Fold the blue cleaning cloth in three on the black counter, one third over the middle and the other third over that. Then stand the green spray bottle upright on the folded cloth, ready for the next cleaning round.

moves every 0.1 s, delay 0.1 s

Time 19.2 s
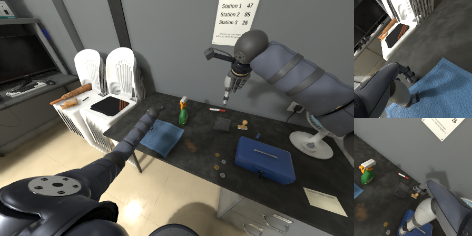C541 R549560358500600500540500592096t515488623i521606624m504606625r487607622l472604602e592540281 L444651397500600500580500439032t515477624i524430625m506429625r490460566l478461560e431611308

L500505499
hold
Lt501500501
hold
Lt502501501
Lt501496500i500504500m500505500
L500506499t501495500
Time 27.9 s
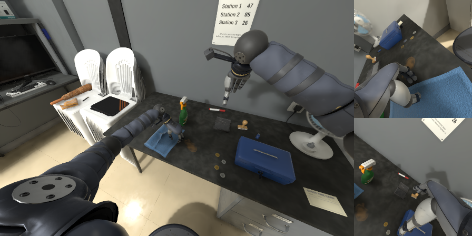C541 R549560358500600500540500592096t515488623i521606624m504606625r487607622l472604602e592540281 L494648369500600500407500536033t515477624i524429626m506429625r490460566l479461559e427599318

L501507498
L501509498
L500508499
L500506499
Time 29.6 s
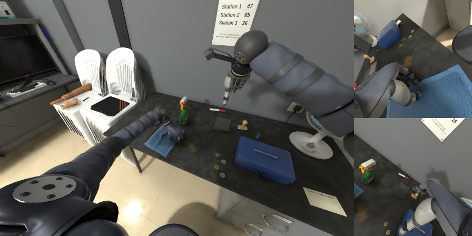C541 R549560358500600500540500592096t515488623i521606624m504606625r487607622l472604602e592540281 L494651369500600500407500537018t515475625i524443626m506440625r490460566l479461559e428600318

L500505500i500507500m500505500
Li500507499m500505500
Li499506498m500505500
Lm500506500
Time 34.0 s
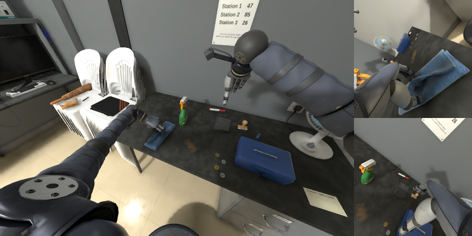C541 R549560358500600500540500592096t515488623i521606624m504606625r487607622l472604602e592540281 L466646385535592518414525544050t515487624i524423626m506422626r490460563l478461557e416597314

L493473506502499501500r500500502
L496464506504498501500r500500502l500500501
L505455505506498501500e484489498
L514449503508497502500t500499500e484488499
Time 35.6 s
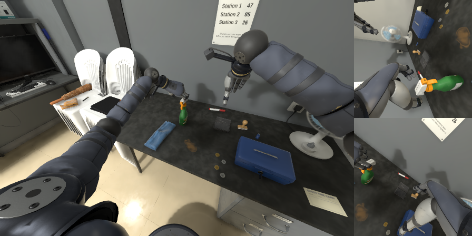C541 R549560358500600500540500592096t515488623i521606624m504606625r487607622l472604602e592540281 L502592406522578559406500535054t515488624i524418625m506419626r490460566l479461560e428582328

L507506508
hold
hold
hold
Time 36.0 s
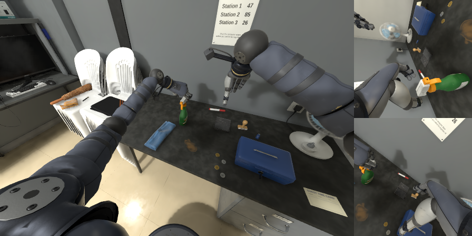C541 R549560358500600500540500592096t515488623i521606624m504606625r487607622l472604602e592540281 L505594409522577560406500535054t515488624i524418625m506419626r490460566l479461560e434581329

L501506503500502500500t500496500i500504500m500505500
L503513507500503500500t500495500i500505500
L505516510i500505500m500506500
L505516511500501500500t500496500i500505500m500506500
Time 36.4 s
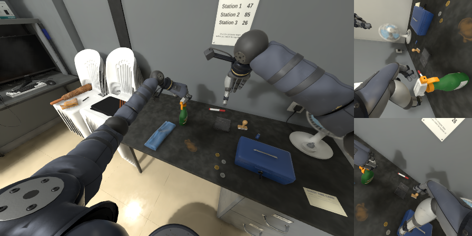C541 R549560358500600500540500592096t515488623i521606624m504606625r487607622l472604602e592540281 L506597411524577560407500537046t515484624i524422625m506423626r490460566l479461560e435582330

L504513509t500496500i500505500m500506500
L504510507t500496500i500505500m500506500
L502506504t500496500i500505500m500506500
Lt500496500i500505500m500506500
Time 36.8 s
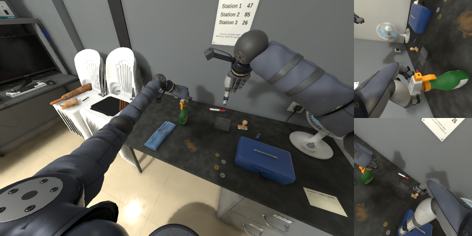C541 R549560358500600500540500592096t515488623i521606624m504606625r487607622l472604602e592540281 L507603415524577559407500538036t515480625i524428626m506430626r490460566l479461560e440581331

Lt500495500i500505500m500506500
Lt500495500i500505500m500506500
Lt500495500i500505500m500506500
Lt500495500i500506500m500500499
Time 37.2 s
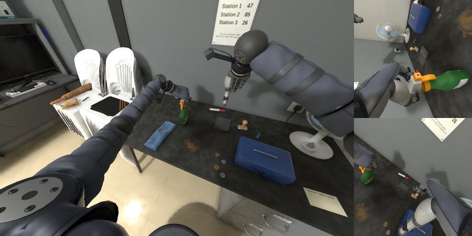C541 R549560358500600500540500592096t515488623i521606624m504606625r487607622l472604602e592540281 L508603415524577559407500538024t515475625i524434626m506437626r490460566l479461560e441581331

Lt500499500i500506500
Li500506500
Lt501488497i499506498m500508498r500500499l500500499
Lt502474492i498510496m500514496r500500497l500500497
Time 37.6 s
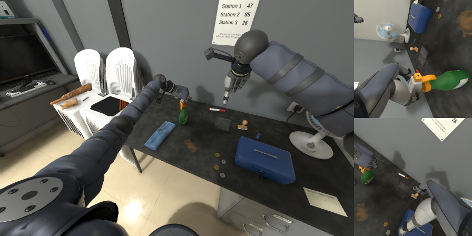C541 R549560358500600500540500592096t515488623i521606624m504606625r487607622l472604602e592540281 L508603415524577559407500538022t515475625i524439626m506436625r490460566l479461560e440581331

Lt504465486i497515493m499517493
Lr500500497
L499498500i498516494m499517493r500500497l501500498
L498491499m500517492l501499498
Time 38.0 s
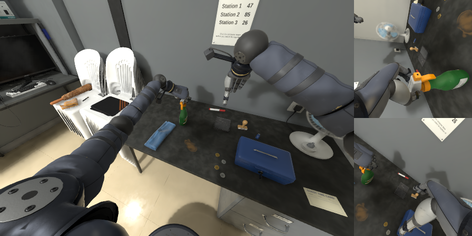C541 R549560358500600500540500592096t515488623i521606624m504606625r487607622l472604602e592540281 L507603415524577559407500538018t515471624i523438625m505439625r490460563l479461557e440581331

L495484496t503468487r500500497l501499498
L488477490501501499500i497517493r500500497l500500498
L480474482500502499500
L471479476500503500500r500499497l500500498
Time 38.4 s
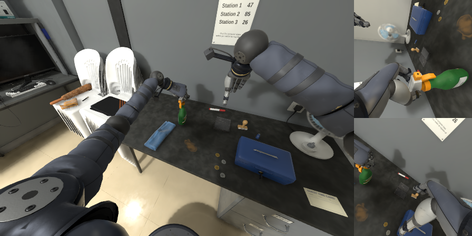C541 R549560358500600500540500592096t515488623i521606624m504606625r487607622l472604602e592540280 L504597412525577559408500539018t517471624i524438626m506439625r490460560l479460554e437581330

L465486471500504500500
L462491469500505500500
L462492469500505500500t501468487r499499498l500499499e458503483
L462494469500504500500e458502480
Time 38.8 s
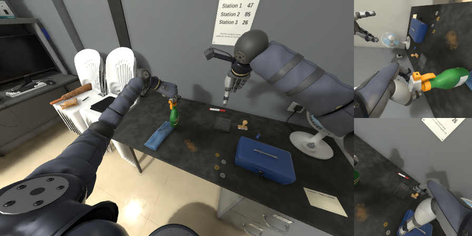C541 R549560358500600500540500592096t515488623i521606624m504606625r487607622l472604602e592540280 L489592400528576558410500544018t517471624i523438625m506439625r490459557l479460552e422584325

L462497469499504500500e460501478
L464500470499504500500i498517494r500498499l500499499e463500477
L467502474500503500500e466499477
L476505481500502500500e475500481
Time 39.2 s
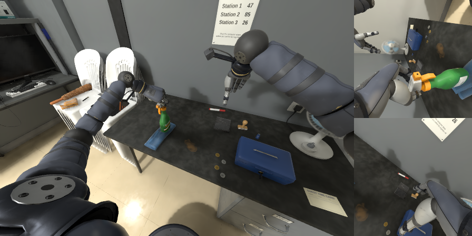C541 R549560358500600500540500592096t515488623i521606624m504606625r487607622l472604602e592540281 L474591387531577556413499549018t516471624i523438626m506439625r490457556l478458551e404584315

L486507489e485500487
L495504495
L499501498
hold
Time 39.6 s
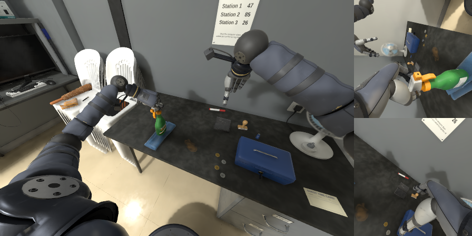C541 R549560358500600500540500592096t515488623i521606624m504606625r487607622l472604602e592540281 L469594383532577556413500550018t516471624i524438626m506439626r490457556l478458551e397584309

hold
hold
Lt500468487
hold
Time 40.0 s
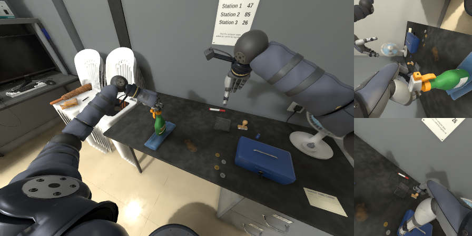C541 R549560358500600500540500592096t515488623i521606624m504606625r487607622l472604602e592540281 L469594383532577556413500550018t516471624i524438626m506439626r490457556l478458551e397584309

L500497499
hold
hold
hold
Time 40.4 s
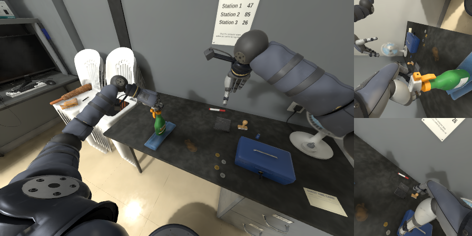C541 R549560358500600500540500592096t515488623i521606624m504606625r487607622l472604602e592540281 L469594383532577556413500550018t516471624i524438626m506439626r490457556l478458551e397584309

L501502497
L501506495
L501508496
L500507497m499518491
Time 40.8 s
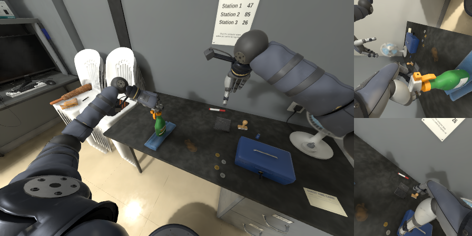C541 R549560358500600500540500592096t515488623i521606624m504606625r487607622l472604602e592540281 L469596382532577556413500550018t516471624i524438626m506439626r490457556l478458551e396585308

L500506498
L500505499
L500504499
L500503499
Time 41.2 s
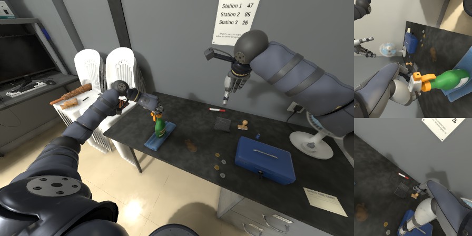C541 R549560358500600500540500592096t515488623i521606624m504606625r487607622l472604602e592540281 L469599382532577556413500550018t516471624i524438626m507439625r490457556l478458551e396586307

hold
L500501499
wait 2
L500499499
hold
L500499500
hold
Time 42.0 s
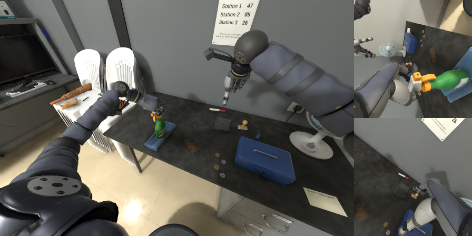C541 R549560358500600500540500592096t515488623i521606624m504606625r487607622l472604602e592540281 L469600382532577556413500550018t515471624i524438626m507439625r490457556l478458551e396586307

L500500500t500473490i498514495m499516492
Lt500488497i499506498m499507497
Lt500501500i500499500m500499500
Lt500501500i500498500m499498500
Lt500502500i500497500m500497500
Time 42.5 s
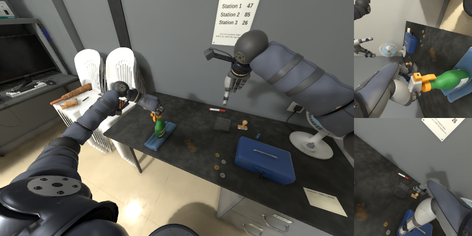C541 R549560358500600500540500592096t515488623i521606624m504606625r487607622l472604602e592540281 L469600382532577556413500550020t515473625i524438626m507438626r490457556l478458551e396587307

Lt500503500i500496500m500496500
Lt500509500i500490500m500489500r500502504l501502502
Lt500511500i500487500m500487500l500501502
Lt500508500i500490500r500502507l501502506
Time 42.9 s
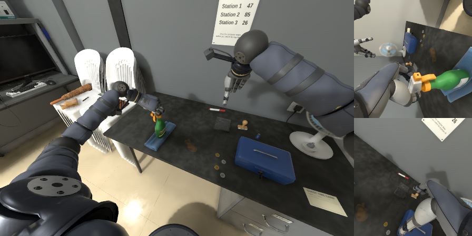C541 R549560358500600500540500592096t515488623i521606624m504606625r487607622l472604602e592540281 L469600382532577556413500550029t515477625i524432626m507433626r490457556l478458551e396587307

Lt500503500r500500504
Lr500500504l500501503
Lr500500502l500500502
Lr500500502l500500502
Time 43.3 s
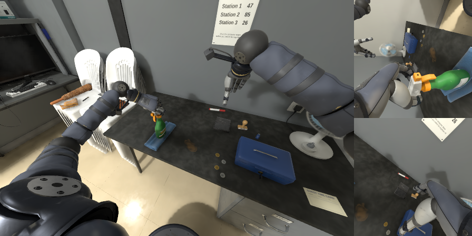C541 R549560358500600500540500592096t515488623i521606624m504606625r487607622l472604602e592540281 L469600382532577556413500550046t515484625i524423626m507423626r490459563l478461557e396586307

Lr500500502
hold
Lr500501501l500500501
Lr500501501
Lt500502500i500498500m500498500
L498495496t500508500i500492500m500492500
L495489491
L492482486
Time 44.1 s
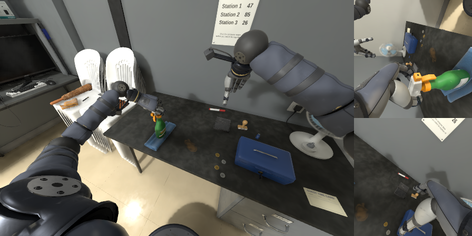C541 R549560358500600500540500592096t515488623i521606624m504606625r487607622l472604602e592540281 L469599382532577556413500550051t515486625i524420626m507420626r490460566l478461559e395586307

L490477483
L488473482
L485470482
L485471484
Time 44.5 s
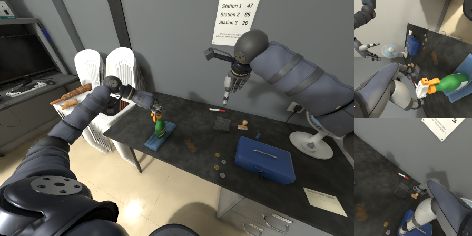C541 R549560358500600500540500592096t515488623i521606624m504606625r487607622l472604602e592540281 L465590375532577556413499550062t515492625i524415626m507415626r490460566l478461559e389581303

L487476487
L492485493
hold
L500500500
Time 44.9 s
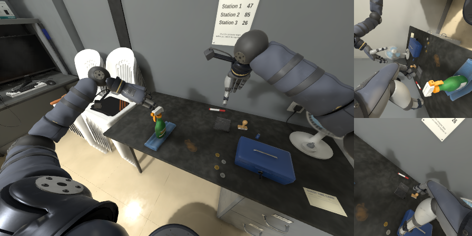C541 R549560358500600500540500592096t515488623i521606624m504606625r487607622l472604602e592540281 L459580370532577556413499550062t515492625i524415626m507415626r490460566l478461559e384576300

hold
hold
hold
hold
